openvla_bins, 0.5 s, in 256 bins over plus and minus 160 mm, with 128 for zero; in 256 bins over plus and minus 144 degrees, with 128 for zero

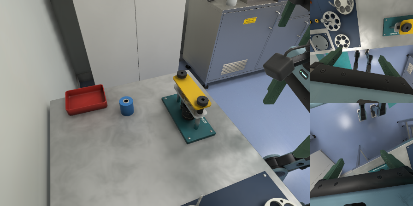R 395 -205 565, -1 71 71, 2 71 -71, 110. L 234 34 356, -1 71 71, -2 -71 71, 110. Base. Camera 491, 1 -71 -71

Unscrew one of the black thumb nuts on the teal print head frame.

128 128 128 128 128 128 255 128 128 128 128 128 128 255 133 91 135
